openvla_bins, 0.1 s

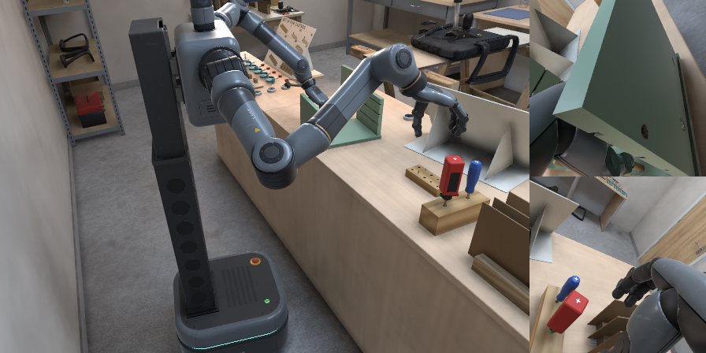R 427 -118 1022, 18 83 53, 98 -13 -14, 67, tips 17 5 124, 27 88 125, 6 88 124, -16 89 121. L 227 -251 1768, 6 84 54, -72 -34 61, 18, tips 17 -29 123, 25 -64 125, 6 -64 124, -13 -40 67. Base. Camera 814, -6 -84 -54

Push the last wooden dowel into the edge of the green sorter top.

128 128 128 128 128 128 177 128 128 128 128 128 128 128 128 128 128 128 128 128 129 129 128 128 128 49 128 128 128 128 128 128 128 128 128 128 128 128 128 128 128
